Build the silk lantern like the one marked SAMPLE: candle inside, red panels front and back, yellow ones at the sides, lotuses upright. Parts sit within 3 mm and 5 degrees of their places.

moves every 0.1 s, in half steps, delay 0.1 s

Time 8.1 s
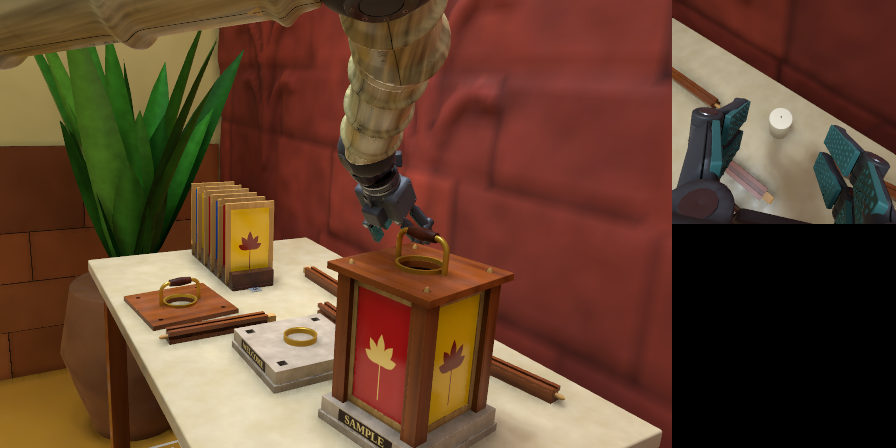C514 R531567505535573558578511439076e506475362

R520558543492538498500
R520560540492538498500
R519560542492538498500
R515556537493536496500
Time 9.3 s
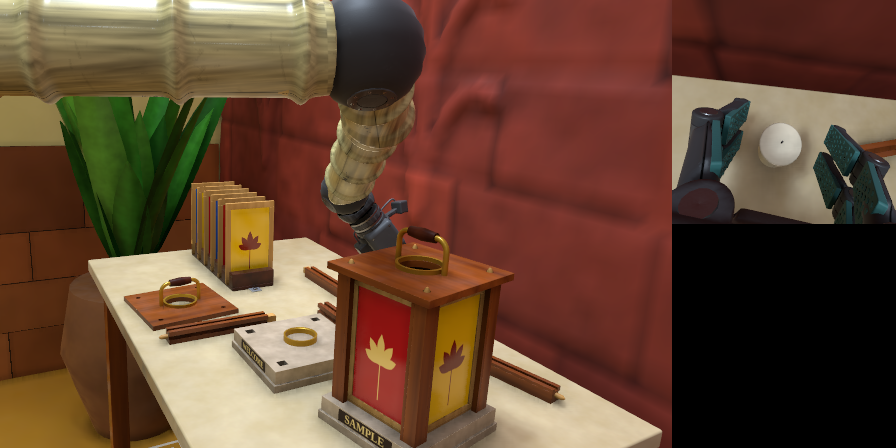C514 R539592523560577521533500406076e507491404

R506520499
R509540501
R511552502497500501500
R510552504
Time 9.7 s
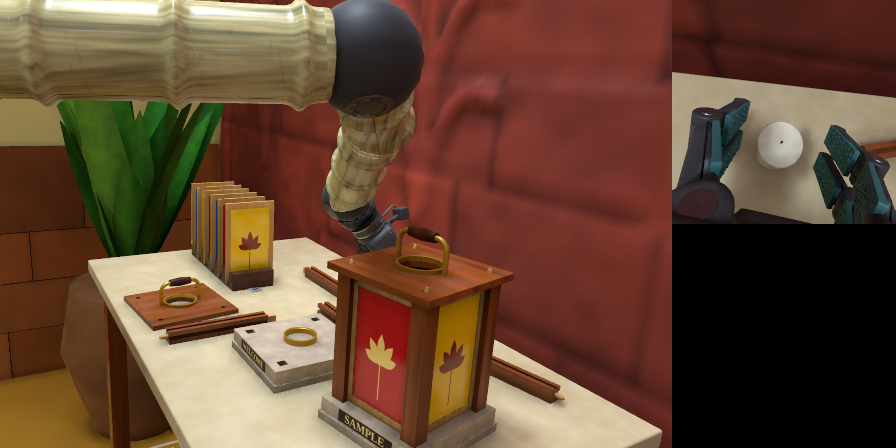C514 R540596523561577521533500406076e507494405

R508542502
R504528500
R503514499
R499504502
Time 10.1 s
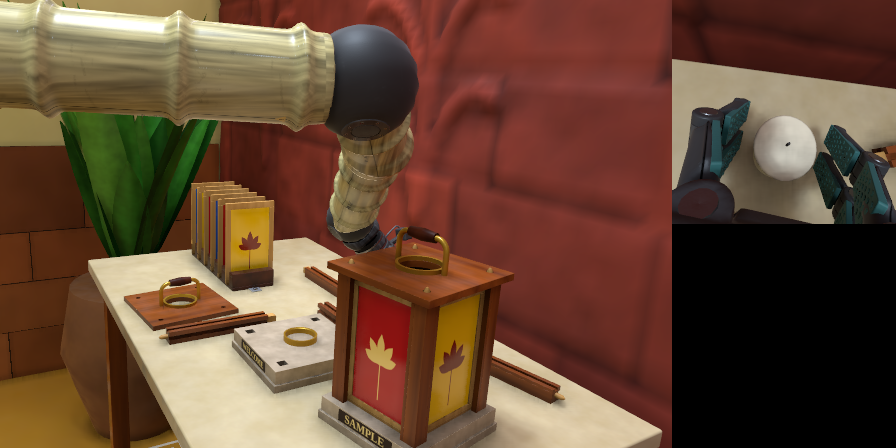C514 R542606524560577520533499406076e507500408

hold
R497498501500498500460
R500498500500498500460
R500500500500500500460
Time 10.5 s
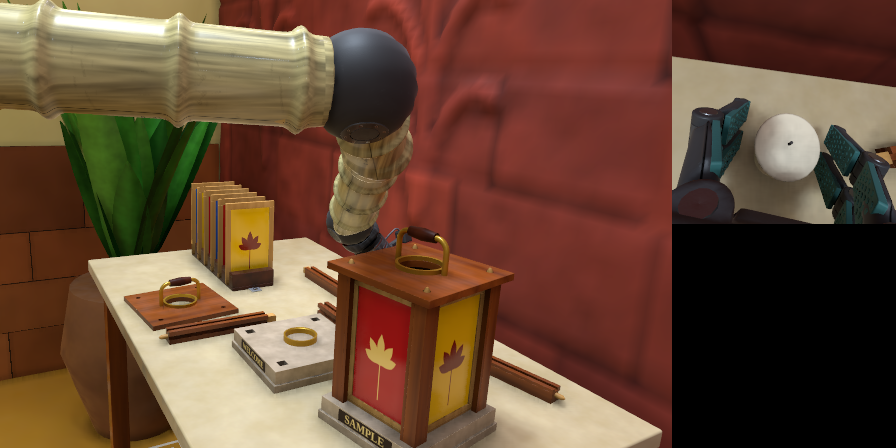C514 R542606524560577521534499406076e507500408

R500500500500500500460
R500500500500500500490
R500500500500500500490
R500500500500500500490
hold
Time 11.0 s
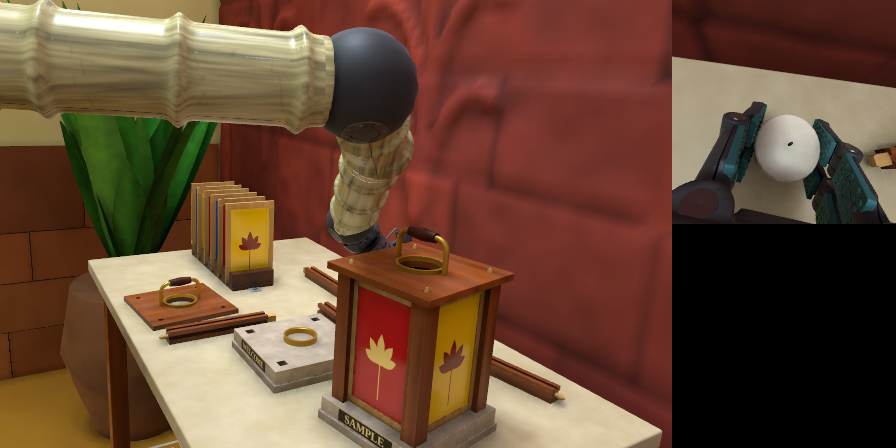C514 R542606524560577521534499406046e507500408

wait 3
R500478500
R495456497
R470446479500498500500
R444452461500494500500
